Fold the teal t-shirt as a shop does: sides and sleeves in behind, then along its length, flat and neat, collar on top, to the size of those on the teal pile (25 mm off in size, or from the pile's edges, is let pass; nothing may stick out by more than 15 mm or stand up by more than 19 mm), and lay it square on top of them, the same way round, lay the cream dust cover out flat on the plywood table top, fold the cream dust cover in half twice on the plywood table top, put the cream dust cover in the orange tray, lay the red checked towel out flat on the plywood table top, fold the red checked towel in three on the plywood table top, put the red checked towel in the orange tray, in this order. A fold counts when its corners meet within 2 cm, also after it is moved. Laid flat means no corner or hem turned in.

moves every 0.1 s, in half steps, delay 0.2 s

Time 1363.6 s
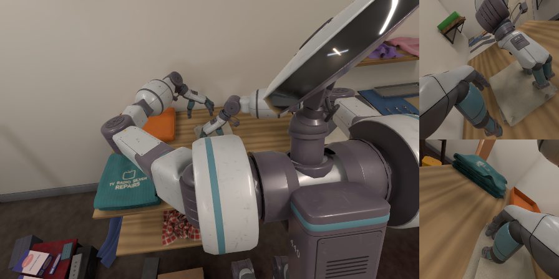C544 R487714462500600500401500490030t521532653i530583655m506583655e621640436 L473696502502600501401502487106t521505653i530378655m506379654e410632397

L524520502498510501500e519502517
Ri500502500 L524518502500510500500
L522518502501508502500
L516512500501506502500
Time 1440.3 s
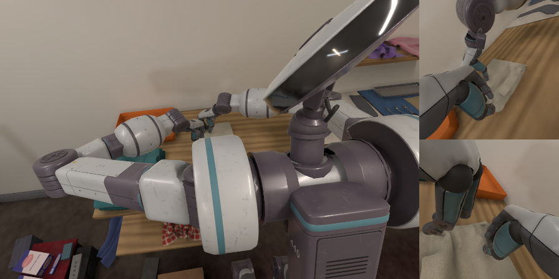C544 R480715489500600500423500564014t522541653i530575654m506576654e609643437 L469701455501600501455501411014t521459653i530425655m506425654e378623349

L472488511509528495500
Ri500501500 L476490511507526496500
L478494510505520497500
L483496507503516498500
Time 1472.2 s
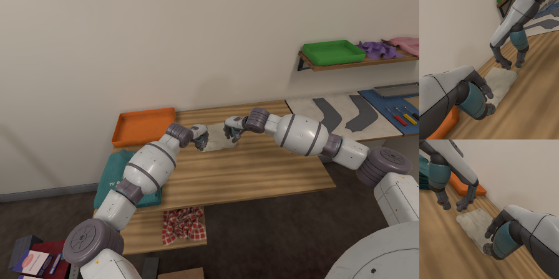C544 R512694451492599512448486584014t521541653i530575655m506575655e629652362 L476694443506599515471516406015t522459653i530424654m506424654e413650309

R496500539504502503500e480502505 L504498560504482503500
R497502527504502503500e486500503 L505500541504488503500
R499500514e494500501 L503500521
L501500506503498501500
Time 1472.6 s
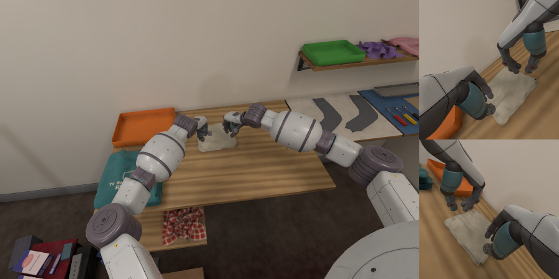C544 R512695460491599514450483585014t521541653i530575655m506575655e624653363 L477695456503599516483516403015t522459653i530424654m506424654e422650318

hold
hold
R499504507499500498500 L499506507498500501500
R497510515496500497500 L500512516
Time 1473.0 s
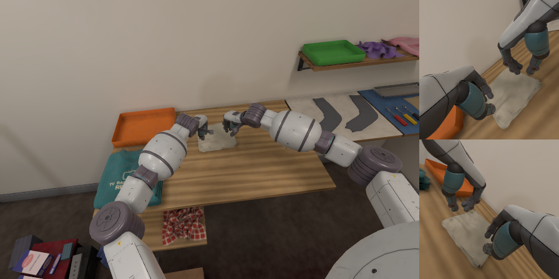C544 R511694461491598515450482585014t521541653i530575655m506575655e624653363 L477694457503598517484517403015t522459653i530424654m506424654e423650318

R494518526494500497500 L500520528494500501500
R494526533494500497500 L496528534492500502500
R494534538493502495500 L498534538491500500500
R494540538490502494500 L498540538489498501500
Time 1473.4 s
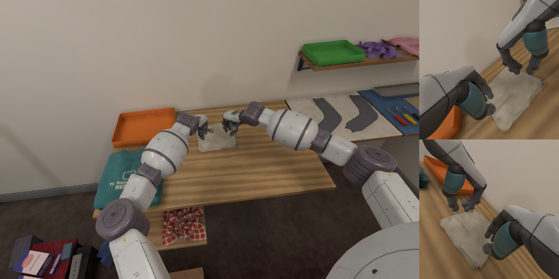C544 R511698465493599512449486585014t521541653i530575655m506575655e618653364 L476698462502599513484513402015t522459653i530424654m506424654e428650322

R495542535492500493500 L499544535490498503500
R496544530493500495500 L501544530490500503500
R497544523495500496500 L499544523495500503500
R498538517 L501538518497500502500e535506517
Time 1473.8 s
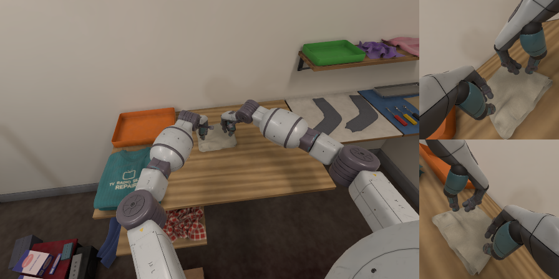C544 R510707472497600505449494586014t521541653i530575655m506575655e607654365 L476707468501600505484506401015t522459653i530424654m506424654e440652329

R499528510499500498500 L500532512e522504511
R501522506 L499520507
L501512502
L500504500
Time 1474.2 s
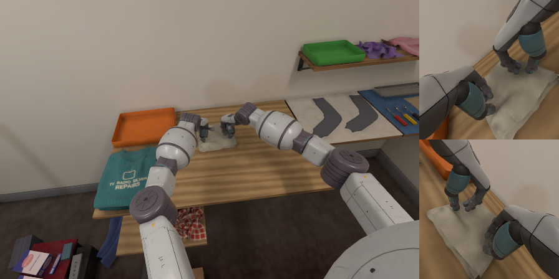C544 R510713474498600503449497586014t521541653i530575655m506575655e601656365 L476713471501600504484504401015t522459653i530424654m506424654e446653332

hold
hold
hold
R500502500
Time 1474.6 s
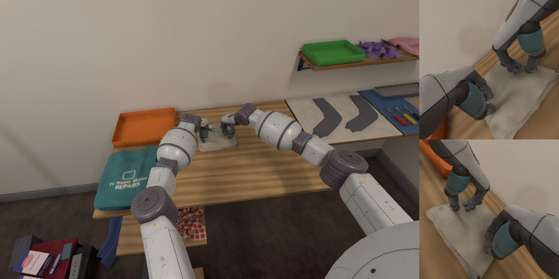C544 R510713474498600503449496586014t521541653i530575655m506575655e601656365 L476714471501600504484504401015t522459653i530424654m506424654e446654332

R498504501 L500502500
R498504501 L500504500
R500504500 L500506500
R500504500 L500506500
R500506500 L500504500
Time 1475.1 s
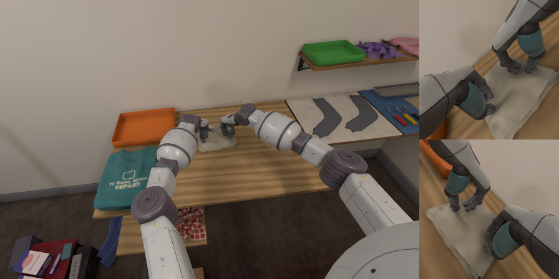C544 R509714474498600503449496586014t521541653i530575655m506575655e601657365 L476715471501600504484504401015t522459653i530424654m506424654e446654332

R500506500 L500506500
R500506500
R501506502 Lt499500500
hold
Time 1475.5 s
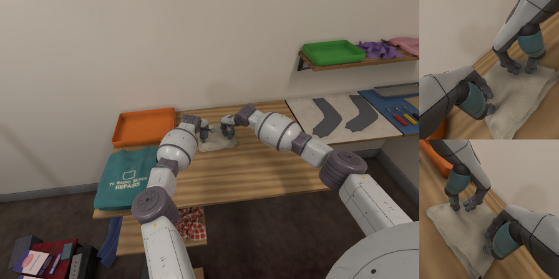C544 R509715474498600503449496586013t521541653i530575655m506575655e601657365 L476715471501600504484504401015t522459653i530424654m506424654e446654332

R500506500
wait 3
Lt500501500
R500508500t500499501 L499506498
R500508496 L500506496
R501506493 L499506494t501501500
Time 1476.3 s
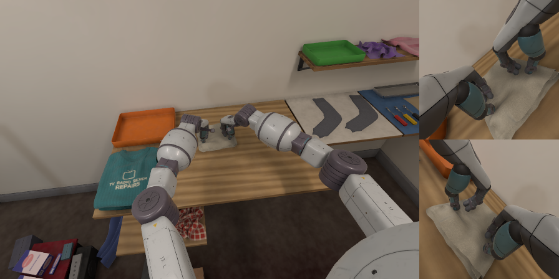C544 R509715474498600503449496586013t521541653i530575655m506575655e601657365 L476715471501600504484504401014t521459653i530424654m506424654e446654332

R501508490t501498501 L500506491
R502508487t501496501 L502506487
R503508485 L503506485
R502508483t502495501 L502506483t500504501
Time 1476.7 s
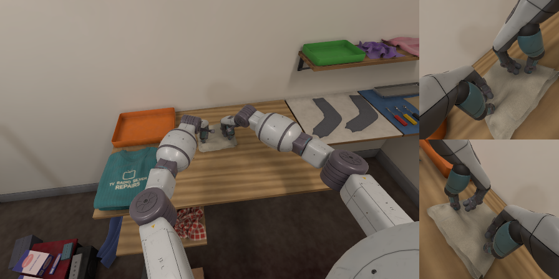C544 R509715472498600503449496586011t521543653i530575655m506575655e603658364 L476715469500600504484504401013t521457652i530424654m506424654e444655331

R502508483t502495501 L500506484
R501508481t502494501 L502508483
R502508483 L502508483t501504501
R504508482 L501508481
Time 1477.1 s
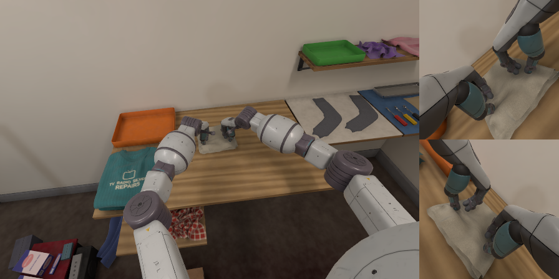C544 R510715469498600503449496586012t521542653i530575655m506575655e607659364 L477715466500600504484504401013t521458653i530424654m506424654e439655328

R504508482 L501508481t501505501
R501508481 L502508483
R502508483 L502508483t500505502
R503508485 L502508483
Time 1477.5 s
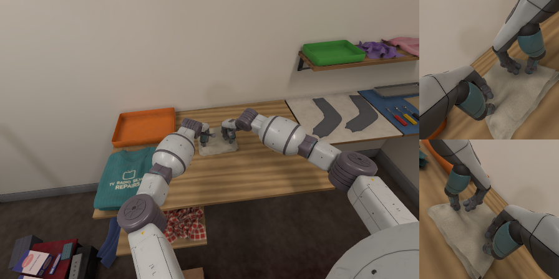C544 R510715466498600503449496586014t522541653i530575655m506575655e610660364 L477715462500600504484504401014t522459653i530424654m506424654e435656326

R501508486 L503508485t500499500i500502500m500501500
R500508488t500496501 L499510487t501493498i500505499m500503499
R500508491 L500510491t500501500i500500501m500501500
L500508496i500498500m500499500
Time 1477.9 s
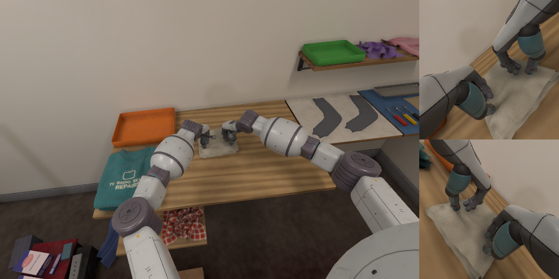C544 R511715463498600503449496586014t522540653i530575655m506575655e613660363 L477715459500600504484504401012t521458653i530425654m506425654e433656324

Lt500506501
Lt500506502
Rt500497501 Lt500507501
Lt500507502
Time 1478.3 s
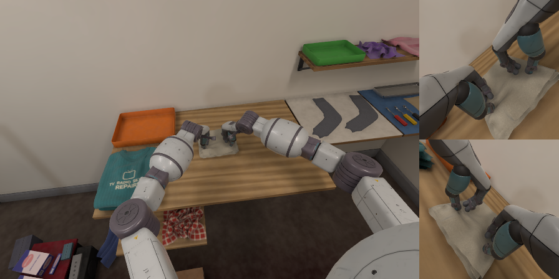C544 R510715462498600503449496586014t521540653i530575655m506575655e613660363 L477715458500600504484504401011t521456652i530425654m506425654e432656323

hold
Lt501506501
Rt500497500 Lt501506501
R502508499
R503508496 L501508497
R502508492 L502508492
R503508489t500497501 L502508487
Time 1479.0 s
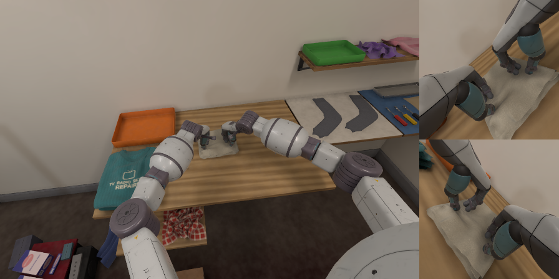C544 R511715461498600503449496586014t521540653i530575655m506575655e614660363 L477715458500600504484504401015t521460653i530425654m506425654e432656323

R503508485t501497501 L502508483
R504508482 L501508481
R502508478 L502508478t501504502
R501508474 L502508476
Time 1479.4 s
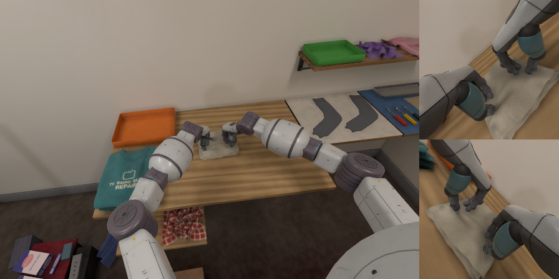C544 R511715459498600503449496586013t521541653i530575655m506575655e616661363 L478715456500600504484504401015t521460653i530425654m506425654e429657321

R502508471 L503508473
R503508473 L502508471t501504501
R503508473 L502510471
R502508471 L502510471
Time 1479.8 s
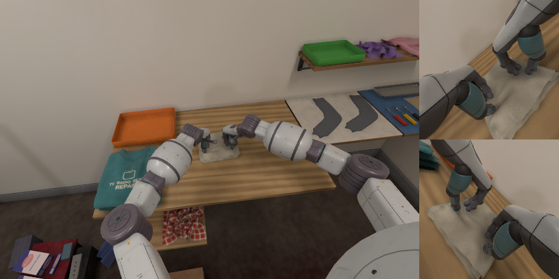C544 R511715454498600504449496586013t521541653i530575655m506575655e620662362 L478715451500600504484504401015t522460654i530425654m506425654e425657318

R503508473 L502508471t500503500
R503508473t501496502 L502508471
R503508473 L503508473
R502508471 L502508471
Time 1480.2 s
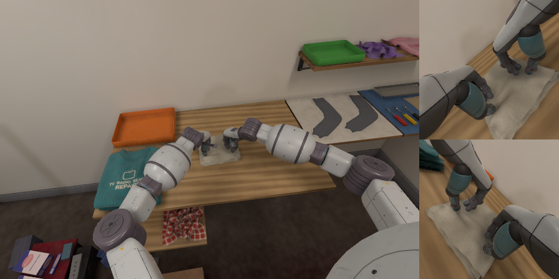C544 R512715449498600504449496586013t521541653i530575655m506575655e624663361 L479715445500600504484504401015t522460654i530425654m506425654e421658315

R502510471 L503508473
R503510473 L500508472
R503508473 L501508474
R503508473 L503508473
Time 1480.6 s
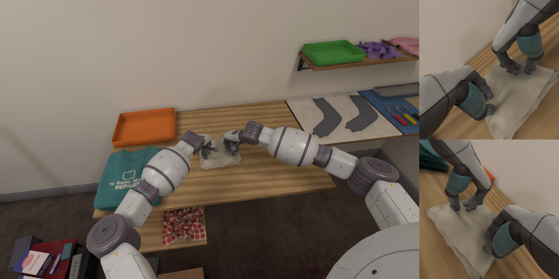C544 R512715443498600504449496586013t521541654i530575655m506575655e627664360 L479715440500600505484504401015t521459653i530425654m506425654e417659311

R502508471t501495500 L505508472
R503510473 L502508471
R502508471498500501500 L502508471
R503508473 L502508471
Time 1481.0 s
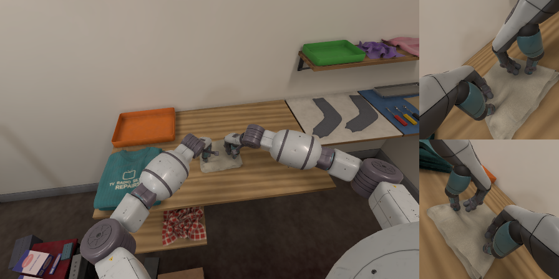C544 R513715438499600504449496586014t521541653i530575655m506575655e630665359 L480715435500600505484505401015t521459653i530425654m506425654e414659308

R502508471 L502508471497500499500
R503508473t502496501 L502508471t500503501
R502508471 L503508473
R503508473 L503508473
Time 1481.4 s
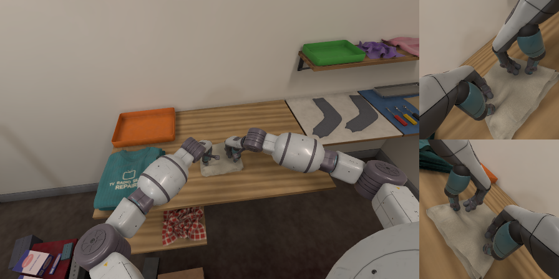C544 R513715432498600503449496586014t521540653i530575655m506575655e633666357 L480715429500600504484504401015t521459653i530425654m506425654e411660305

R504508470t501497501 L502508471
R504508470 L502508471
R502508471 L502508471t501504501
R501508474 L503508473
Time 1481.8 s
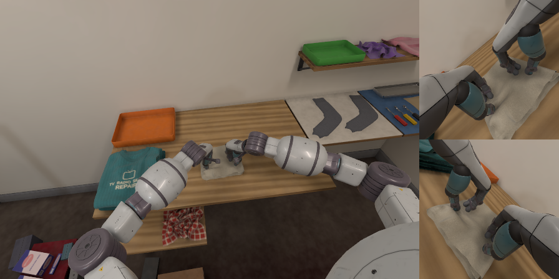C544 R514715427498600503449496586014t522540653i530575655m506575655e636667356 L481715424500600504484504401014t521459653i530425654m506425654e408660301

R503508473t500497501 L502508471
R502508471 L503508473
R505508472 L502508471
R502508471 L502508471
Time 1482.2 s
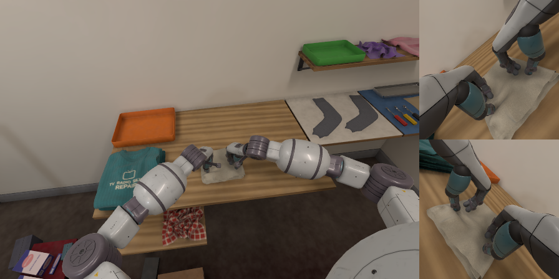C544 R515715421498600503449496586014t522541653i530575655m506575655e638668355 L481715418500600504484504401014t521459653i530425654m506425654e406661298

R503508473 L502508471t501505501
R502508471 L503508473
R503508473 L503508473
R502508471 L502508471
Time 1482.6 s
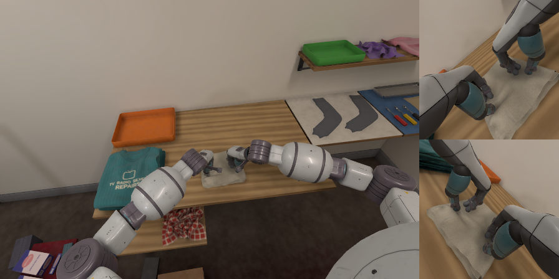C544 R515715416498600503449496586013t521541653i530575655m506575655e640669354 L482715413500600504484504401015t521459653i530425654m506425654e404661295

R502508471t500496501 L502508471
R502508471 L502508471
R503508473 L503508473
R503508473 L502508471
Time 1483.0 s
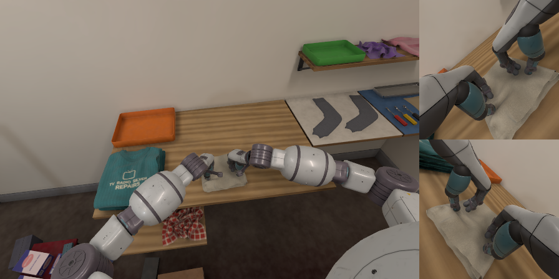C544 R516715410498600503449496586013t521541653i530575655m506575655e642670353 L483715407500600504484504401015t522460653i530425654m506425654e401662292

R502508471 L502508471t501504501
R502508471t501496501 L502506471
R502508471 L503508473
R503508473 L502508476t500503501
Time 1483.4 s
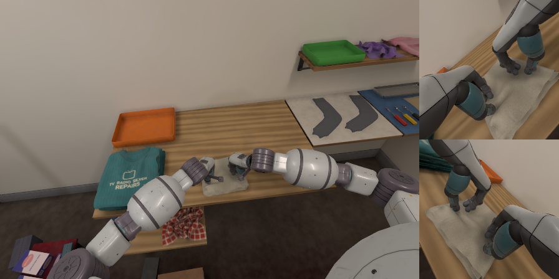C544 R516715405498600503449496586013t521541653i530575655m506575655e644671352 L483715402500600504484504401015t522460653i530425654m506425654e399662288

R503508477 L503508477
R504506482 L501508481
R503506485 L500508484t500503501
R500506488 L502508487
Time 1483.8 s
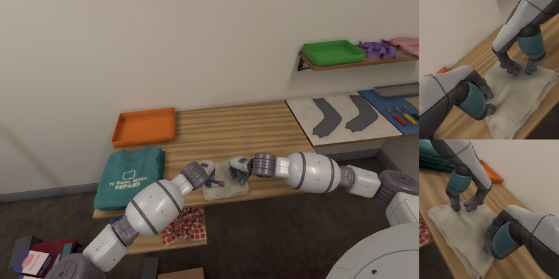C544 R517715400498600503449496586013t521541653i530575655m506575655e645672351 L484715397500600504484504401015t522459653i530425654m506425654e398663286

R501506493 L501506490
hold
hold
Rt501496501 Lt500504501
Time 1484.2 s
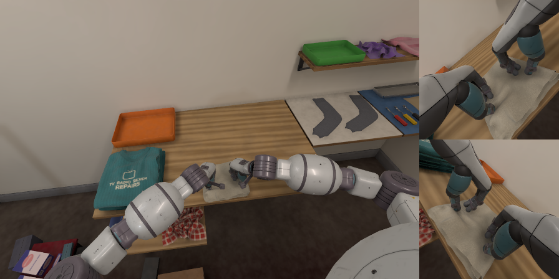C544 R517715398498600503449496586014t521541653i530575655m506575655e646673351 L484715395500600504484504401014t521459654i530425654m506425654e397663285

hold
R501506497
R500506496 L499506498
R501506493 L499506494
R501506490 L500506491
R502506487 L500506488
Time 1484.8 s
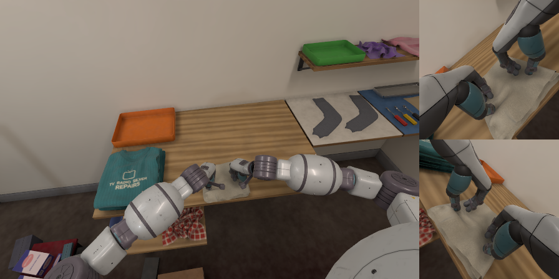C544 R517715398498600503449497586014t521540653i530575655m506575655e646673351 L484715395500600504484504401015t521459654i530425654m506425654e397663285

R501506486 L502506487t501504500
R500506484 L501506486
R501506481 L502506483
R503506480 L501506481
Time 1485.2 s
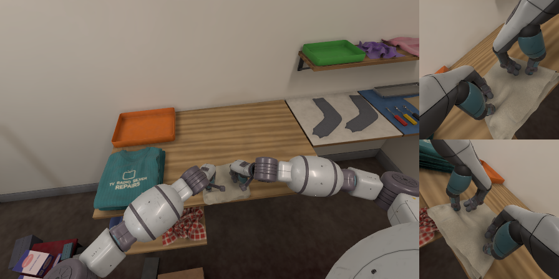C544 R517715395498600503449497586014t521540653i530575655m506575655e646673350 L484715392500600504484504401015t521460653i530425654m506425654e396663283

R503506480 L501506481
R501506481 L502506483
R501506481t502497501 L502506483t500502500
R501506481 L504506482t500502501
